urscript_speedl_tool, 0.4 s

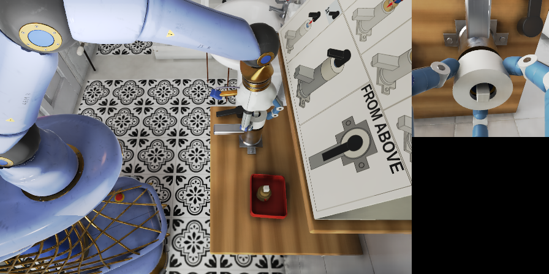R 113 571 392, 12 99 8, 50 -13 86, 51, tips 0 -32 145, 30 17 146, -29 17 146. Camera 1486, -2 86 50, 100 3 0

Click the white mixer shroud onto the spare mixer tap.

speedl(in_tool([0.001, -0.002, 0.023, 0.00, 0.00, 0.00]), a=5)
rq_move(190)
set_thumb([0.000, 0.000, 0.000])
set_index([0.000, 0.000, 0.000])
set_middle([0.000, 0.000, 0.000])
